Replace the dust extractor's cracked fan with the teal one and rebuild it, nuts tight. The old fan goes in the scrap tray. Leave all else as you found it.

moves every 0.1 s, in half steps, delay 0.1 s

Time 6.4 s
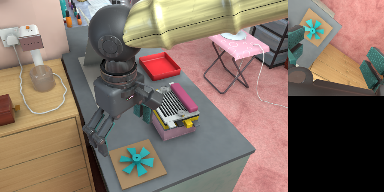C540 R489601340501600500428501430112e602509319

hold
B505500500
B518500500
B533500500
B544500500
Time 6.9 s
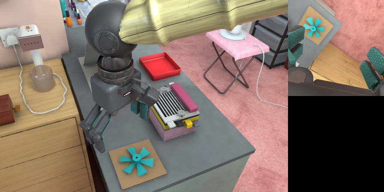C540 R486601344500600501428501430112e600509321

B548500500
B543500500
B531500500
B516500500
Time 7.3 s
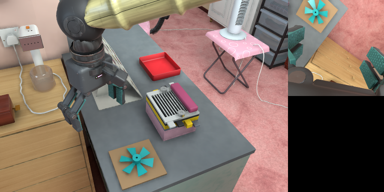C540 R472602358501600500428501430112e586509335

hold
hold
hold
hold
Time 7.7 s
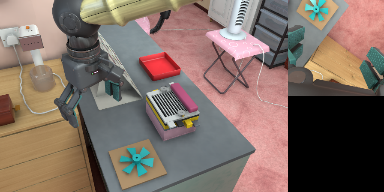C540 R471601359501600500428501430112e584509338

hold
hold
hold
hold
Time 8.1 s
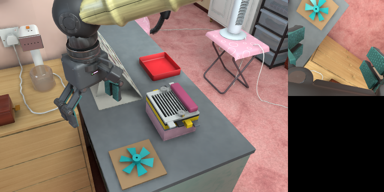C540 R471601359501600500428501430112e584509338

R523508517500504500500
R548514538500508500490
R571520557500510502500
R586526568500512502483
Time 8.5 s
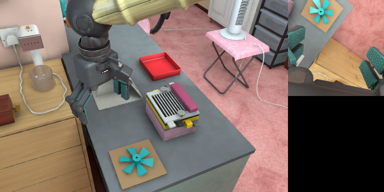C540 R477604365500600500426501433105e587507339

R591528571500514500500
R592528573500516498492
R589528571500516498500
R589530571500514500492e554488534
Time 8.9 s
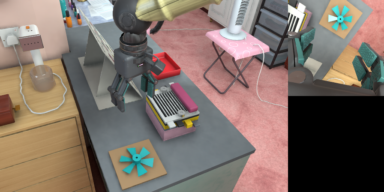C540 R497610381500600500419500442086e599502345

R592528573500514500500e554490534
R594528574501514498492e551492531
R591530571501514498500e546494528
R589530569500514500492
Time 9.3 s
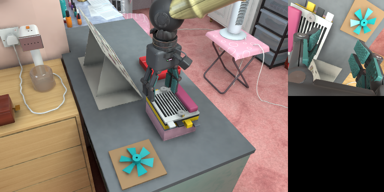C540 R517617397500600500413500450069e611500353

R589528571500514500500
R589528569501514498500
R574524560501512498500
R554518545502508500500
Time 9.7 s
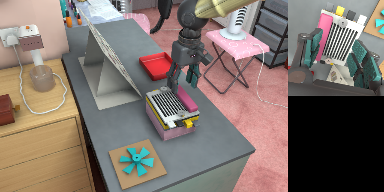C540 R534622411500600499409499459061e621499360

R530508524502506500500
hold
R500498498
hold
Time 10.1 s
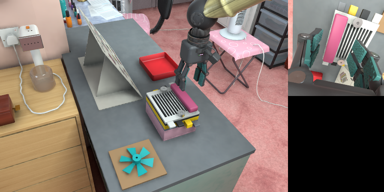C540 R541625417500600500407500463061e624499362

R500504500500500500493
R501526498
R501548494500500498492
R500558492
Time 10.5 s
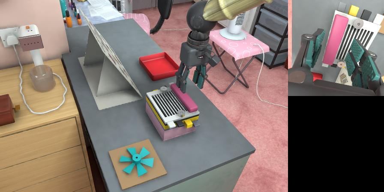C540 R541628416500600500407500463051e623500362

R501554494e482514519
R503544495
R501534498
R500532498
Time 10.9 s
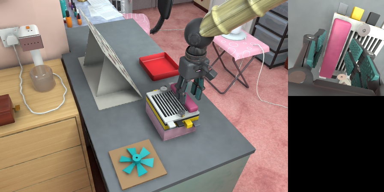C540 R542639415501600500407500463050e618503366

R500528498
R500516500
hold
hold
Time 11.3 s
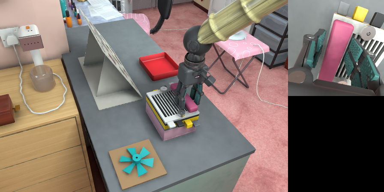C540 R542644415501600500407500463050e616504368

R500500498500500500460
R500500500500500500460
R500500500500500500460
R500498500500500500466
hold
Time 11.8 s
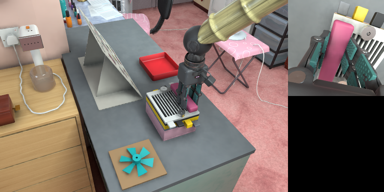C540 R542644415500600500407500463033e615505368

hold
hold
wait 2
R500478498
R498454500
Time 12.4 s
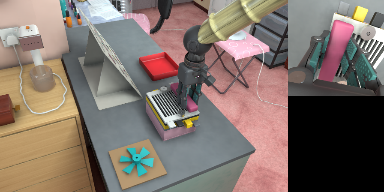C540 R542644415501600500407500463033e616505368

R493442512
R482450529
R465476558
R450500582500498500500
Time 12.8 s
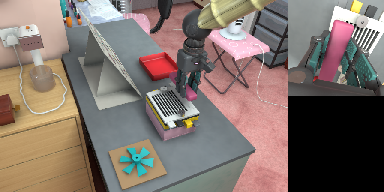C540 R539633420500600500407500463033e619503366

R442510594e458550566
R441512597
R443510596
R442512594
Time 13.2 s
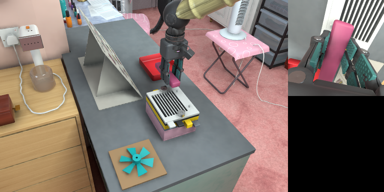C540 R526635440501600499407500462033e610512378

R447524587502498501500
R454540575
R463564560
R470584548
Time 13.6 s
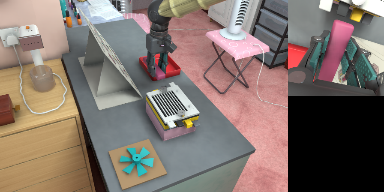C540 R515641457501600499408500461033e599526389

R476594537e467566543
R482592529
R492578516
R495564505
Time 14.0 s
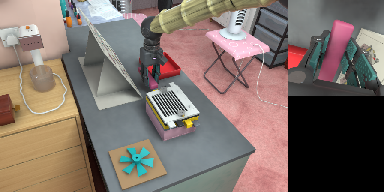C540 R511661465501600499408500461033e591541398

R498542499
R500528498500500500514
R502512500
hold
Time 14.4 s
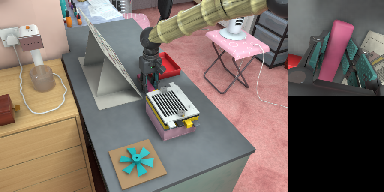C540 R510670465500600499408500461043e588546401

hold
hold
hold
R500484500
R500466500
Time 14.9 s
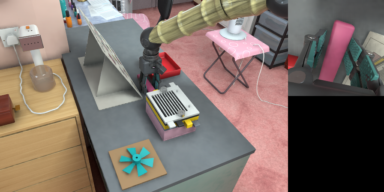C540 R510669465500600499408500461047e588547401

R500458498
R499454496502502500500
R503438487500518500500
R508418475500538500500
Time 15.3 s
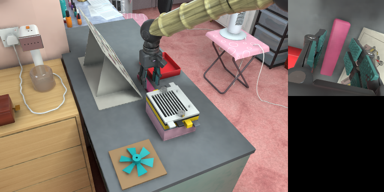C540 R510660465500600500407500463047e590542399

R515406453500568500500
R521410435500596500500e496418406
R524430428500608500500
R524450428498610499500
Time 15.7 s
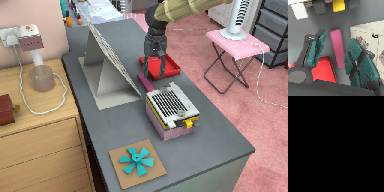C540 R514641454500600501402499520047e591527384

R524468428498610499500
R524476428498608499500
R523478435498600499500
R518482448498584500500
